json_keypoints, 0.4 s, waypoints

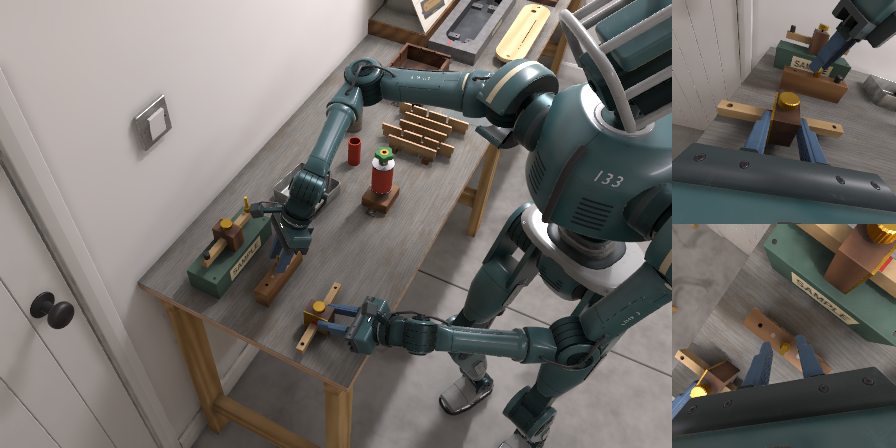R 554 -347 75, 36 -6 -93, -23 -97 -2, 34. L 534 -180 42, 45 -83 -34, -88 -48 0, 35. Base. Camera 932 402 1149, -38 -54 -75, -82 58 1
{"right": {"points": [510.5, -339.0, 186.4, 560.3, -320.5, 75.5, 548.1, -372.7, 74.3]}, "left": {"points": [479.4, -81.4, 82.5, 509.2, -193.8, 41.8, 557.9, -167.1, 41.6]}, "base": [0.0, 0.0, 0.000]}

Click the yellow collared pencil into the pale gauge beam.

{"right": {"points": [510.5, -339.0, 186.5, 556.5, -336.8, 75.2, 551.9, -356.3, 74.7]}, "left": {"points": [480.0, -81.2, 81.7, 525.5, -185.0, 40.8, 543.0, -175.3, 40.7]}, "base": [-0.1, -0.2, 0.000]}
